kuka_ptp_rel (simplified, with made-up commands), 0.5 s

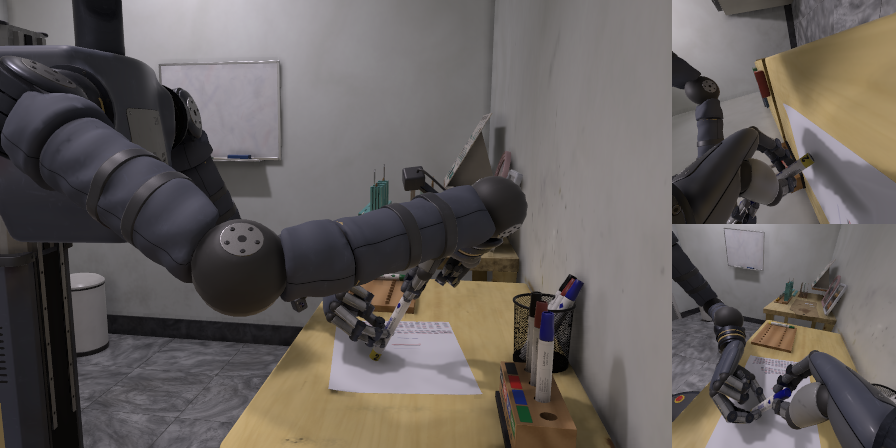R joints 58 22 -49 67 103 -88 -36, 528 -49 120, -48 21 -85, 19 97 13, 5, tips 16 36 124, 24 56 126, 6 57 125, -10 43 56, -22 42 51. L joints 15 25 -45 114 41 -37 -86, 485 -33 47, 85 -29 -45, 33 94 1, 11, tips 16 -34 124, 24 -60 125, 7 -60 125, -10 -43 56, -22 -41 51. Torso joints 626. Base. Camera 473 -866 354, -7 98 -16, 100 7 0

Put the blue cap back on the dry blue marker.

R: PTP_REL {A1 -1.13, A2 0.08, A3 -0.13, A4 0.56, A5 -0.46, A6 0.71, A7 -0.33}
R: GRIP(0.0)
R: SET_thumb({thumb_x 1.8, thumb_y 6.8, thumb_z -2.8})
R: SET_index({index_x -1.0, index_y -2.4, index_z -1.1})
R: SET_middle({middle_x -0.7, middle_y -2.1, middle_z -0.4})
L: PTP_REL {A1 0.05, A2 0.03, A3 -0.01, A4 -0.07, A5 0.12, A6 0.04, A7 -0.03}
L: GRIP(0.0)
